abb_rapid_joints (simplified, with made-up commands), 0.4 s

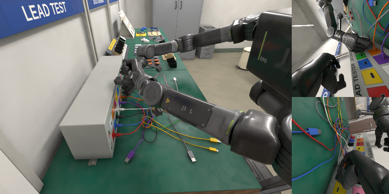R joints 71 35 -67 78 82 -45 -69, 653 -115 30, 60 0 -80, 0 100 0, 0, tips 20 38 105, 19 56 106, 6 43 70, -10 40 61, -22 40 55. L joints 85 34 -90 85 48 12 -42, 662 -8 182, 92 -38 -13, 34 91 -24, 10, tips 17 -29 106, 18 -65 108, 6 -43 74, -10 -40 66, -21 -39 60. Torso joints 221. Base. Camera 569 512 431, -2 -83 -56, -100 4 -2
T_ROB_R: MoveAbsJ [71.3,34.6,-66.6,78.4,82.1,-45.1,-69.4], v10, fine, tool0;
T_ROB_R: g_MoveTo 0.0;
T_ROB_R: Set_thumb [19.7,37.9,104.9];
T_ROB_R: Set_index [18.8,56.4,106.0];
T_ROB_R: Set_middle [6.3,42.8,69.9];
T_ROB_R: Set_ring [-10.0,40.3,61.2];
T_ROB_R: Set_little [-22.0,39.8,55.3];
T_ROB_L: MoveAbsJ [84.9,33.6,-90.2,84.9,48.2,11.8,-41.7], v10, fine, tool0;
T_ROB_L: g_MoveTo 9.6;
T_ROB_L: Set_thumb [17.3,-29.4,106.3];
T_ROB_L: Set_index [17.8,-64.6,107.9];
T_ROB_L: Set_middle [6.3,-43.5,74.3];
T_ROB_L: Set_ring [-9.7,-40.1,66.4];
T_ROB_L: Set_little [-21.2,-38.9,59.8];
Set_torso [221.3];
Set_base [0.0,0.0,0.0];

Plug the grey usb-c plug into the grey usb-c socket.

T_ROB_R: MoveAbsJ [73.8,36.5,-68.6,84.4,77.7,-45.6,-58.9], v80, fine, tool0;
T_ROB_R: g_MoveTo 13.2;
T_ROB_R: Set_thumb [16.9,27.4,106.5];
T_ROB_R: Set_index [17.5,64.5,107.2];
T_ROB_R: Set_middle [6.7,43.3,73.6];
T_ROB_R: Set_ring [-10.0,40.8,64.1];
T_ROB_R: Set_little [-21.1,39.2,58.1];
T_ROB_L: MoveAbsJ [84.2,40.3,-85.9,95.7,53.3,-7.0,-37.7], v150, fine, tool0;
T_ROB_L: g_MoveTo 9.7;
T_ROB_L: Set_thumb [17.3,-29.3,106.3];
T_ROB_L: Set_index [17.5,-64.0,108.1];
T_ROB_L: Set_middle [6.4,-43.5,74.6];
T_ROB_L: Set_ring [-9.7,-40.5,66.2];
T_ROB_L: Set_little [-21.0,-38.9,59.9];
